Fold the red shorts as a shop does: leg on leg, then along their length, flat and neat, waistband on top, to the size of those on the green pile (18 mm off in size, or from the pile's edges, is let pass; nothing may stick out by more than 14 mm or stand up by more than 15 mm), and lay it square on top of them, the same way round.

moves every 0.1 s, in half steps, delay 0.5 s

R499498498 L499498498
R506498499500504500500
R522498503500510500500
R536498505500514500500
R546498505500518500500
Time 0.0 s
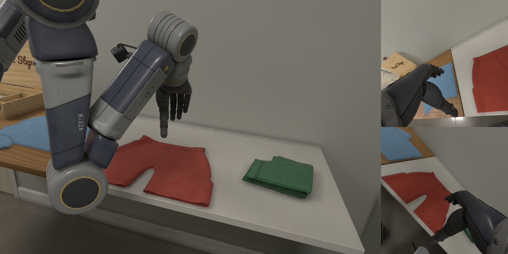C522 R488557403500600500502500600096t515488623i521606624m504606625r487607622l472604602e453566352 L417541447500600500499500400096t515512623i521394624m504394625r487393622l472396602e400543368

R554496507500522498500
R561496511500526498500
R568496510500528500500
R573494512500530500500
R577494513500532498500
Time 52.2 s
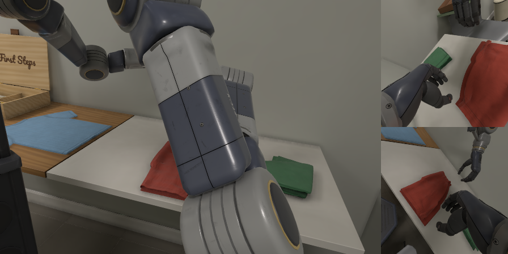C522 R513578405500600500491500600038t515520624i521574625m504573625r487573622l472575609e513544304 L513580473500600500420500559032t515477624i521430625m504430625r487429622l472427610e421536472

R479506509500536500500e501522529 L481506510500494500500i500499500
R481506510500536500500e502524535 L481508510500494500500
R481508510500536500500e501524539 L481510510500494500500
R482510508500536500500e500524541 L481510510500492500500
R482510508500536500500e497526545 L482510508500492500500
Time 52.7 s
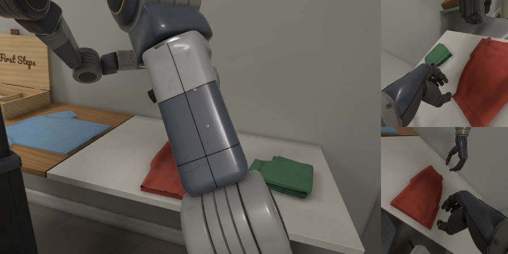C522 R507579408500600500524500597034t515523624i521571625m504572626r487573622l472575609e513547307 L508582477500600500416500554027t515474624i521432626m504432626r487431622l472429609e415538471

R484512508500536498500e495526546 L484512508500494500500
R484512506500536498500e491526547 L484514506500494500500
R484514506500534500500e487524544 L486514507502494500500
R486516505500534500500e483522543 L486514505502494500500
R486516505500536500500e480520540 L489516503500492500500
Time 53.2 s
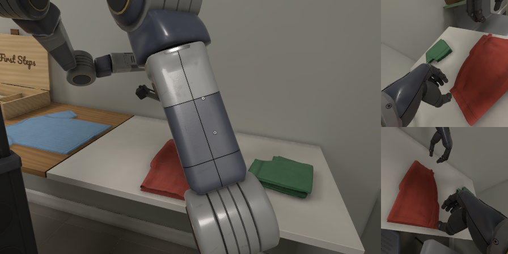C522 R502582411500600500555500584035t515522624i521572625m504572626r487573622l472575609e513552316 L503584480500600500412501548028t515475624i521432626m504431626r487431622l472429609e410540470

R486516505500536500500e476520539 L489516503500492500500
R489518503500534500500e473518535 L491516504500494500500
R491520504500534500500e472516532 L491518504500494500500
R493520502500534500500e468514529 L491520502500492500500
R493520502500536500500e467512527 L493520502500492500500
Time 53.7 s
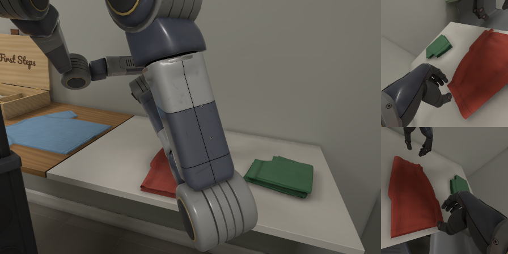C522 R499585413500600500579500561035t515522624i521572625m504572626r487573622l472575609e511559328 L500589482500600500410500543028t515475624i521432626m504431626r487431622l472429609e406543468

R494522501500536500500e465512525 L494518501500494500500
R494522501500534500500e462510522 L494518501500494500500
R494524501500534500500e458510519 L496520499500494500500
R496524501500534500500e455508518 L496520499500494500500
R496522501500536500500e451506517 L496520499502492500500
